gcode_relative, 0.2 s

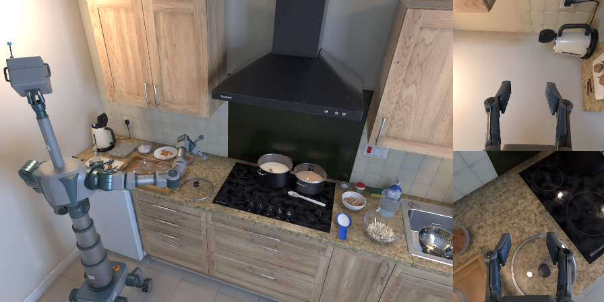R 570 -616 233, 46 -41 -79, -68 -74 -1, 59. L 423 95 275, 83 52 21, 18 12 -98, 57. Base. Camera -1147 -1098 1399, 83 15 -54, 18 -98 0

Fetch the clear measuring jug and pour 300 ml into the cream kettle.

T1 G91 G1 X0.1 Y0.0 Z0.0
T2 G91 G1 X0.1 Y0.1 Z0.0
M100 (base) -26.9 -41.9 1.5
